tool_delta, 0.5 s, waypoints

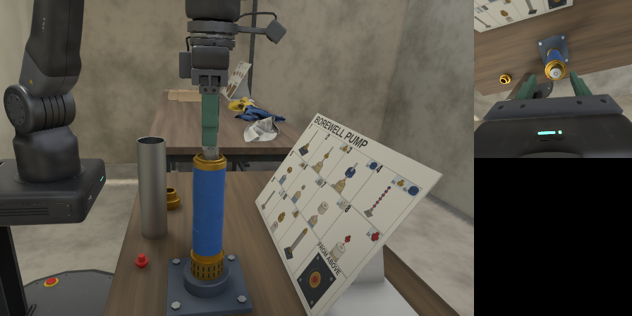R -33 118 452, 1 100 0, 3 0 -100, 68. Base. Camera 1129, 2 33 94, 100 -6 0

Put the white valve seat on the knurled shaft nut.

R501394502502511472500 B500500500
